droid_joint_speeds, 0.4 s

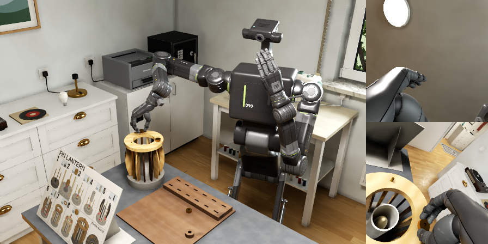R joints 53 104 -56 131 57 -83 92, 308 -496 1079, 0 0 -100, 54 -84 0, 15, tips 16 31 124, 24 61 125, 6 61 125, -10 42 56, -22 42 51. L joints 28 -2 -17 136 -60 25 -167, 220 38 1453, -58 -62 53, -64 -4 -76, 96, tips 15 12 123, 21 -106 124, 4 -106 125, -13 -107 122, -28 -104 102. Torso joints 382. Base. Camera 1669 294 1885, -83 -35 -44, -39 92 0

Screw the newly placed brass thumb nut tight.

[-0.01, -0.24, 0.11, -0.07, 0.00, -0.52, 0.44, 0.99, -0.001, -0.002, 0.002, 0.001, 0.003, 0.000, 0.000, 0.000, 0.000, 0.000, 0.000, 0.000, 0.000, 0.000, 0.000, 0.00, 0.00, 0.00, 0.00, 0.00, 0.00, 0.00, 0.00, 0.000, 0.000, 0.000, 0.000, 0.000, 0.000, 0.000, 0.000, 0.000, 0.000, 0.000, 0.000, 0.000, 0.000, 0.000, 0.000, 0.000, 0.000, 0.000]
